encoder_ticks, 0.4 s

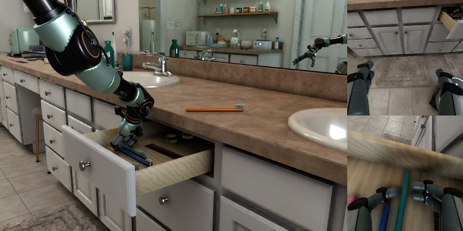R joints 16 21 45 62 -50 -8, 543 -358 8, 44 37 -82, 82 -54 19, 20, tips 0 -19 130, 12 18 130, -12 18 131. L joints -15 38 95 82 -46 21, 473 307 160, 56 -54 -63, -74 -67 -8, 126, tips 0 75 145, 12 -74 147, -12 -74 147. Torso joints 773. Camera -545 -671 407, 96 12 -25, 12 -99 0
2232,2292,2558,2749,1478,1955,20,0,-19,130,12,18,130,-12,18,131,1880,2477,3134,2980,1525,2283,126,0,75,145,12,-74,147,-12,-74,147,773

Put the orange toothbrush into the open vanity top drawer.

2165,2309,2697,2692,1464,2094,29,0,-23,130,12,23,130,-12,23,131,1879,2478,3134,2980,1525,2283,126,0,75,145,12,-74,147,-12,-74,147,773
